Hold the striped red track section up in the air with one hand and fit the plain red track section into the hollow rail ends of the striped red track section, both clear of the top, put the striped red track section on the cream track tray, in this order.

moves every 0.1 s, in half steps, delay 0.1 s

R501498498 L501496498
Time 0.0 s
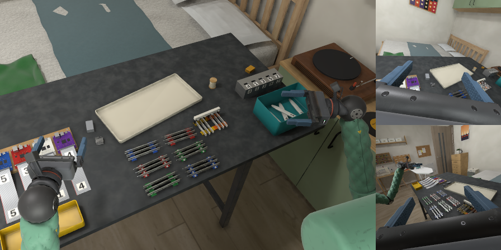C550 R594694435400507502502493600110e699793382 L425696394500513599600497500110e435785260

R503494499 L501494498
R503484499e497488501 L501484498e500488504
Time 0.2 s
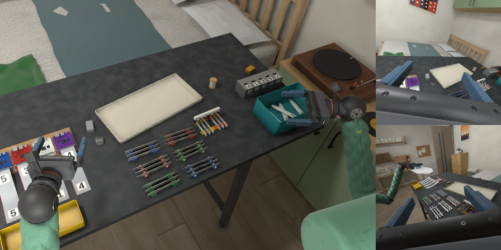C550 R594694435400507502502493600110e699793383 L425695394500513599600497500110e434784260

R503472499e497474501 L501472498e501474503
R502458496e497462501 L502458496e501462503
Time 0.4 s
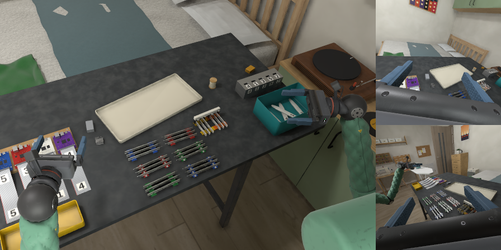C550 R594691436400507502502493600110e699790383 L425693394500513599600497500110e434782260

R502450496e499454506 L504448497e497454505
R501444498e499450511 L503442499e492450510
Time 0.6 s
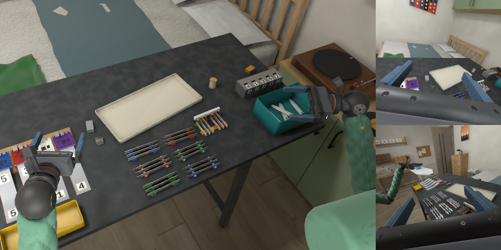C550 R594686435400507502502493600110e699785383 L425687394500513599600497500110e434777260

R503450499e498454508 L501450498e496454507
R503454499e498458504 L501454498e500458504
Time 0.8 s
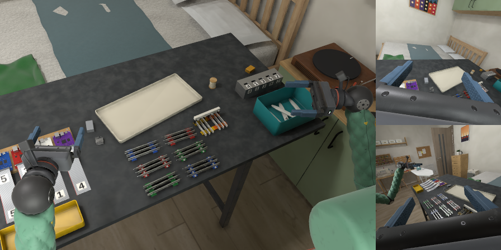C550 R594681435400507502502493600110e699780384 L425682394500513599600497500110e433772260

R501456498e497458501 L501456498e500458504
R501456498e497458501 L501454498e500458504
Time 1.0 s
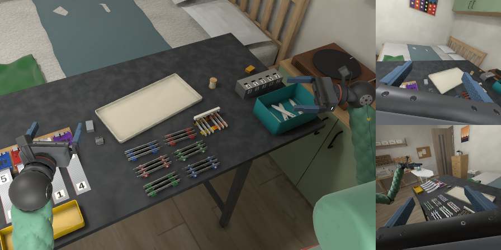C550 R594677436400507502502494600110e699778384 L425679394500513599600497500110e434770260

R501454498e497458501 L502454496e500458504
R504456497e497458501 L504454497e500458504
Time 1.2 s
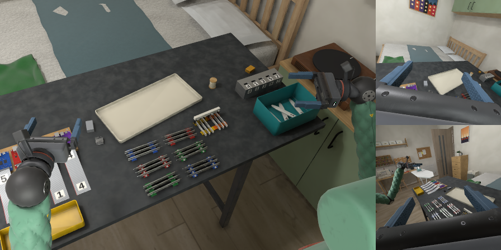C550 R594672436400507502502494600110e699771384 L425673394500513599600497500110e434763260

R504456497e497458501 L503454499e500458504
R501456498e496458503 L501454498e500458504
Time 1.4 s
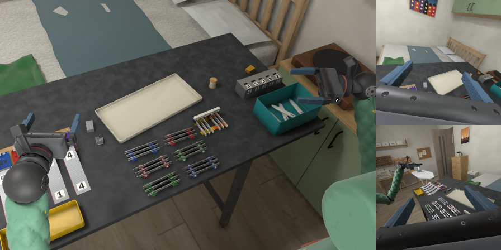C550 R594668435400507502502493600110e699769384 L425670394500513599600497500110e434760260

R501454498e496458503 L501456498e500458504
R503456499e496458503 L501456498e500458504
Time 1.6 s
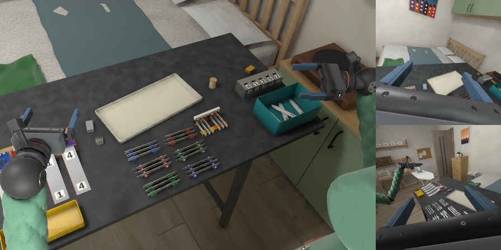C550 R594663435400507502502493600110e699762384 L425664394500513599600497500110e434754260

R504456497e497458501 L504456497e500458504
R502460496e496460498 L504458497e504460502
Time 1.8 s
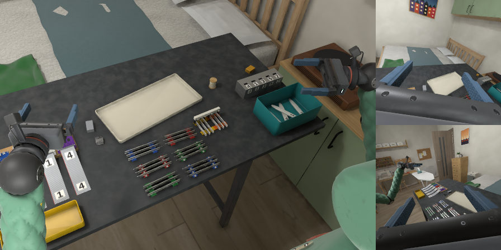C550 R594658436400507502502494600110e699758384 L425660394500513599600497500110e434749260

R501468498e496466491 L501468498e507466499
R501482498e497480494 L501480498e504480500
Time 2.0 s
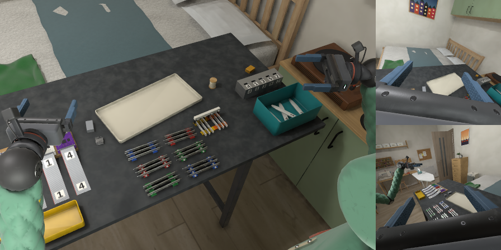C550 R594655435400507502502493600110e699754383 L425656394500513599600497500110e434745260

hold
hold
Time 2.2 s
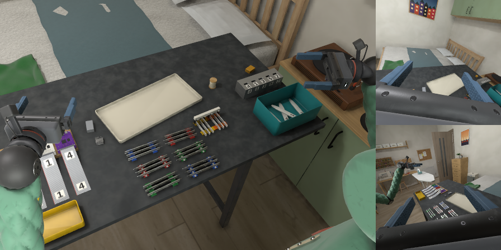C550 R594655435400507502502493600110e699753382 L425656394500513599600496500110e435745259

hold
R503496499
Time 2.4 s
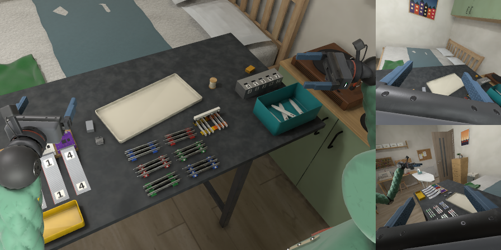C550 R594654436400507502502494600110e699753382 L425656394500513599600497500110e435745259

hold
R498502499501500498500 L505500498499502502500
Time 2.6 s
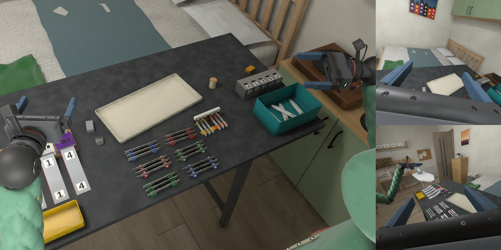C550 R594654436400507502502493600110e699753382 L425656394500513599600497500110e434745259

R488512500500498496500 L511510501500504504500
R471528507502496492500 L521526507497508510500
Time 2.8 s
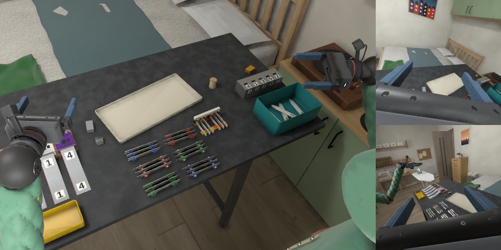C550 R593656436400509502501493600110e699753383 L426657394502513599600498499110e435745259

R449548513503492486500 L534544512495512518500
R436564517503490481460 L545560518494516524460
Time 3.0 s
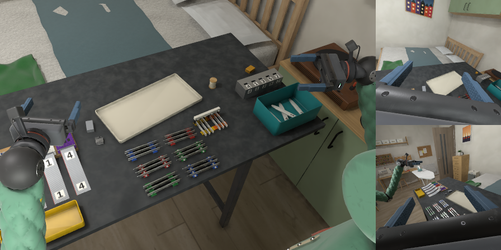C550 R588661437401513499498492600110e698752384 L429661396505515599600504495110e435745256

R426574519504490477460e481488535 L551572519493520526460
R425578520502490476460e474488538 L555576521491522525460
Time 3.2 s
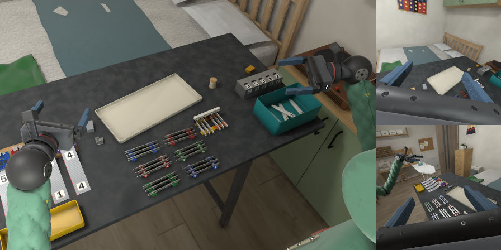C550 R580669439402521496494491599102e697751387 L434669398510518598598513488091e436745253

R423578519504488477460e470486543 L559580521490524526467
R423580519504488477478e465486542 L561582522489526524500
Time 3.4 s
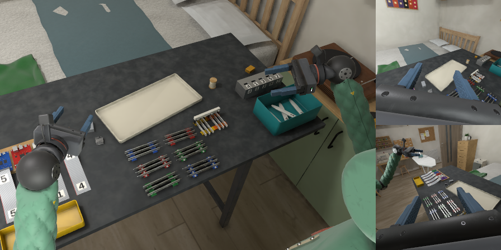C550 R574675441404527493490491599071e695750389 L438676400514522597596519481070e436745252

R423580519505490475500e460488544 L562584520486528517500
R425578520505490475500e454488546 L562584520484528512500
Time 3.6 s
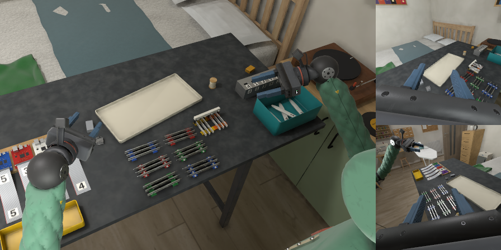C550 R563686444408537488484491598058e690749396 L446687404524529593591527469058e435743249

R424578522505490475500e449488547 L562584520482530508500
R424578522502488476500e444488544 L560582519479530505500
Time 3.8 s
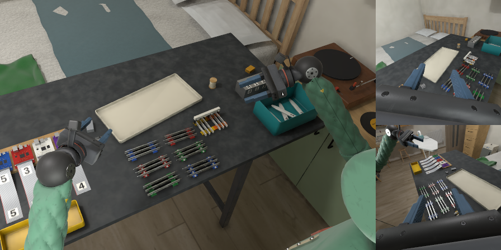C550 R555695446412546485479491597058e685747400 L453697406532536588586527457058e433742250

R427576521504488477500e440488542 L558576516478530499500
R427576521504490477500e436488542 L556572515478528495500
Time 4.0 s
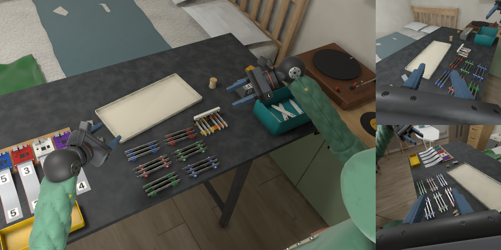C550 R547703449417553482474492596058e680746404 L458705408541542581581523447058e432741252

R427578521505490475500e431488542 L557572513477528492500
R428578519505490475500e429488538 L554572514479528493500
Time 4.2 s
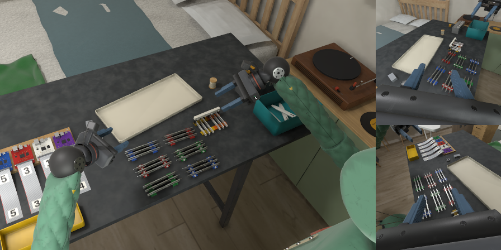C550 R538712451423560479469494595058e673745408 L464713410550547572576516437058e431741256

R434576521505490478500e433490531 L550574514478528495500
R438580518504490480500 L549580511480526496500
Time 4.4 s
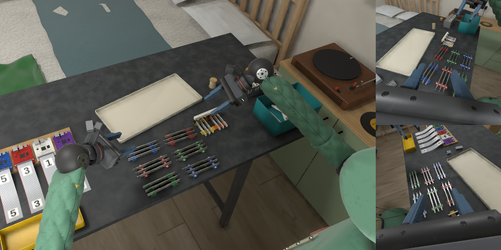C550 R531720453429567477465495594058e666744412 L469721411558551563569509429058e432742260

R447584517503492481500 L543584510484522500500e516520541
R457586511502494483500 L533586507487518502500e521522532
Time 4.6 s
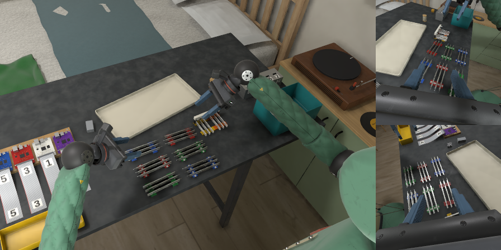C550 R525729455435572476462496592058e661743414 L473731413563554555563504423058e433743264

R465586510503494486500 L528584507492516502500
R470584509502494488500 L523578504494514503500
